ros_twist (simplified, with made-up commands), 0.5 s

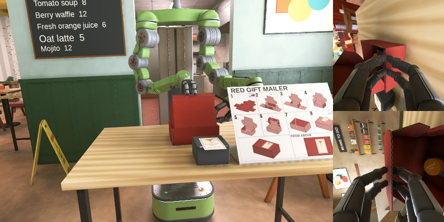R 487 -3 214, 97 0 -25, -25 0 -97, 1, tips 18 -8 146, 18 9 147, -18 9 148, -18 -8 147. L 479 121 85, 1 -78 -63, 1 63 -78, 0, tips 18 3 146, 18 -11 148, -18 -10 148, -18 3 145. Base. Camera 1498 -201 368, -97 7 -22, 8 100 -4

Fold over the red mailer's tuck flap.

right_twist: {linear: {x: 0.000, y: 0.000, z: 0.000}, angular: {x: 0.00, y: 0.00, z: 0.00}}
right_gripper: {position: 0.037}
right_thumb: {thumb_x: 0.000, thumb_y: -0.048, thumb_z: 0.002}
right_index: {index_x: 0.000, index_y: 0.040, index_z: 0.000}
right_middle: {middle_x: 0.000, middle_y: 0.040, middle_z: 0.000}
right_ring: {ring_x: 0.000, ring_y: -0.047, ring_z: -0.001}
left_twist: {linear: {x: 0.000, y: 0.000, z: 0.000}, angular: {x: 0.00, y: 0.00, z: 0.00}}
left_gripper: {position: 0.000}
left_thumb: {thumb_x: 0.000, thumb_y: 0.000, thumb_z: 0.000}
left_index: {index_x: 0.000, index_y: 0.000, index_z: 0.000}
left_middle: {middle_x: 0.000, middle_y: 0.000, middle_z: 0.000}
left_ring: {ring_x: 0.000, ring_y: 0.000, ring_z: 0.000}
cmd_vel: {linear: {x: 0.000, y: 0.000}, angular: {z: 0.000}}
